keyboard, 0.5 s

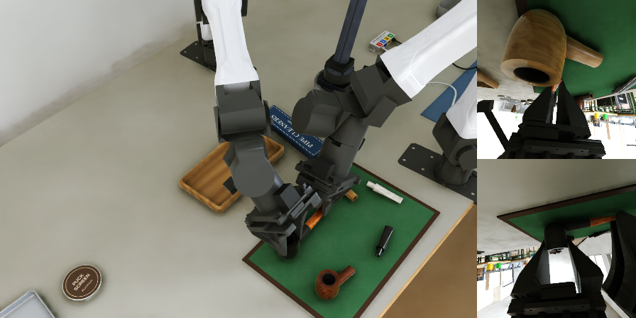R 53 736 454, 52 74 -43, 65 -3 76, 36. L 122 752 534, -34 84 -42, 76 -1 -64, 13. Camera 772, -3 75 66, 100 4 0

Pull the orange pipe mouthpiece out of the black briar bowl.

R> a2 r1 s3 i7 e6 l6 x5 L> d7 r18 s9 i3 e6 l10 x5
